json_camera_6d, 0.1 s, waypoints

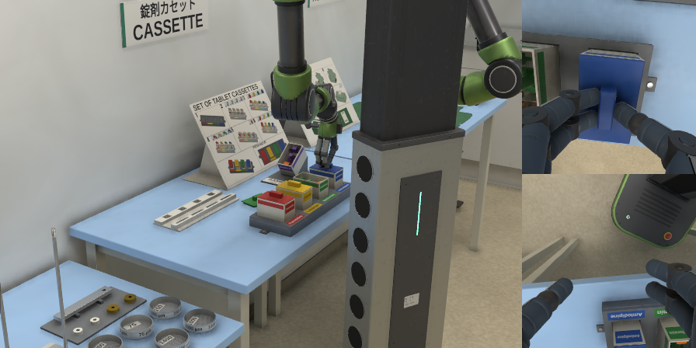R 398 -49 2167, -1 94 34, -55 28 -79, 68, tips 0 -43 145, 12 42 147, -12 42 147. L 209 -37 2278, -4 95 31, 55 -24 80, 10, tips 0 11 143, 12 -15 146, -12 -16 146. Base. Camera 860, 0 -94 -35
{"right": {"position": [0.398, -0.049, 2.167], "rotation": [0.836, 0.195, -0.512, -0.548, 0.281, -0.788], "gripper": 0.068, "thumb": [0.000, -0.043, 0.145], "index": [0.012, 0.042, 0.147], "middle": [-0.012, 0.042, 0.147]}, "left": {"position": [0.209, -0.037, 2.278], "rotation": [-0.837, -0.202, 0.509, 0.547, -0.242, 0.802], "gripper": 0.010, "thumb": [0.000, 0.011, 0.143], "index": [0.012, -0.015, 0.146], "middle": [-0.012, -0.016, 0.146]}, "base": [0.000, 0.000, 0.000]}

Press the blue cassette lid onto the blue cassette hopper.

{"right": {"position": [0.398, -0.050, 2.167], "rotation": [0.838, 0.185, -0.514, -0.546, 0.290, -0.786], "gripper": 0.067, "thumb": [0.000, -0.043, 0.145], "index": [0.012, 0.043, 0.147], "middle": [-0.012, 0.043, 0.147]}, "left": {"position": [0.207, -0.046, 2.274], "rotation": [-0.837, -0.203, 0.509, 0.546, -0.242, 0.802], "gripper": 0.023, "thumb": [0.000, 0.020, 0.144], "index": [0.012, -0.023, 0.146], "middle": [-0.012, -0.023, 0.146]}, "base": [0.000, 0.001, 0.000]}
